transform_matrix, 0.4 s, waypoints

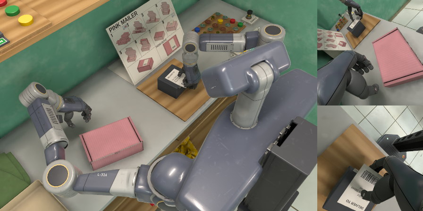R 456 -310 91, 56 6 -82, -82 -9 -57, 42, tips 15 18 125, 24 75 126, 6 75 125, -10 41 66, -21 39 60. L 570 180 157, 1 3 -100, 20 98 3, 39, tips 15 -20 124, 21 -74 126, 4 -74 126, -12 -75 122, -27 -76 109. Base. Camera -130 490 1117, 43 -46 -78, -74 -68 -1
right matrix: 0.109 -0.818 0.564 0.456 -0.994 -0.089 0.063 -0.310 -0.001 -0.568 -0.823 0.091; gripper: 0.042; thumb: 0.015 0.018 0.125; index: 0.024 0.075 0.126; middle: 0.006 0.075 0.125; ring: -0.010 0.041 0.066; little: -0.021 0.039 0.060
left matrix: -0.979 0.201 0.006 0.570 0.202 0.979 0.033 0.180 0.001 0.033 -0.999 0.157; gripper: 0.039; thumb: 0.015 -0.020 0.124; index: 0.021 -0.074 0.126; middle: 0.004 -0.074 0.126; ring: -0.012 -0.075 0.122; little: -0.027 -0.076 0.109
base: 0.000 0.000 0.000

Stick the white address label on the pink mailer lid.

right matrix: 0.110 -0.817 0.566 0.455 -0.994 -0.090 0.064 -0.310 -0.002 -0.569 -0.822 0.092; gripper: 0.041; thumb: 0.015 0.019 0.125; middle: 0.006 0.074 0.125
left matrix: -0.980 0.201 0.007 0.569 0.201 0.979 0.033 0.180 0.000 0.034 -0.999 0.158; index: 0.021 -0.073 0.126
